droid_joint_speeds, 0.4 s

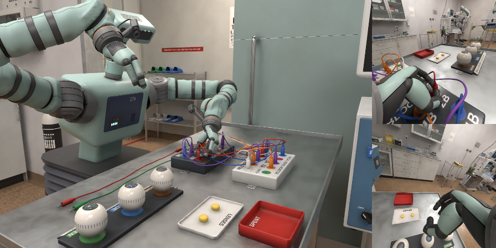R joints 123 104 -71 124 -124 103 -115, 478 -300 1136, 27 34 -90, 77 -64 -1, 11, tips 15 23 91, 15 56 92, 6 36 62. L joints 91 56 -76 118 77 -36 87, 469 -39 904, -30 -58 -76, -88 48 -1, 1, tips 17 -30 90, 16 -49 91, 5 -37 56. Torso joints 154. Base. Camera 887 -785 1194, -52 83 -21, 85 53 0

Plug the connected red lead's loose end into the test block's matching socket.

[0.00, 0.00, 0.00, 0.01, 0.00, 0.00, 0.00, 0.87, 0.000, 0.000, 0.000, 0.000, 0.000, 0.000, 0.000, 0.000, 0.000, 0.15, 0.17, 0.01, 0.01, 0.39, 0.01, -0.25, 0.87, -0.005, 0.024, 0.005, -0.004, -0.017, 0.006, 0.000, 0.002, 0.005, 0.001, 0.000, 0.000, 0.000]
